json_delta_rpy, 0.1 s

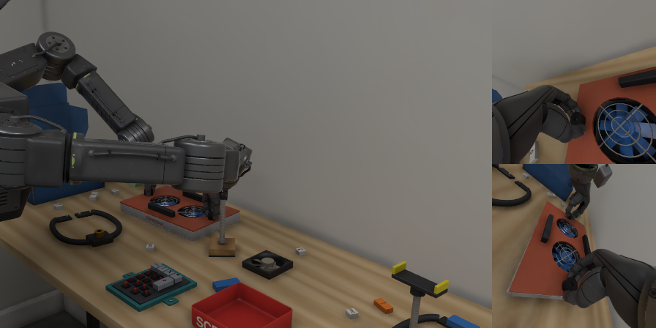R 590 -25 41, -1 0 -100, 25 97 0, 19, tips 11 22 104, 20 53 106, 5 54 105, -8 34 54, -17 33 48. L 541 204 41, 0 0 -100, -62 -78 0, 19, tips 13 -25 104, 20 -55 106, 5 -57 105, -8 -34 54, -18 -33 49. Base. Camera -202 -1167 629, 59 75 -31, 79 -61 3

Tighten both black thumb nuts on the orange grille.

{"right": {"position": {"x": 0.4, "y": 0.4, "z": -0.1}, "rotation": {"roll": -0.2, "pitch": -0.4, "yaw": -4.9}, "grip": 0.04}, "left": {"position": {"x": -0.4, "y": -0.2, "z": 0.0}, "rotation": {"roll": -0.4, "pitch": 0.2, "yaw": -9.1}, "grip": 0.05, "ring": {"ring_x": 0.0, "ring_y": 0.0, "ring_z": -1.4}, "little": {"little_x": 0.8, "little_y": 0.0, "little_z": -1.6}}}
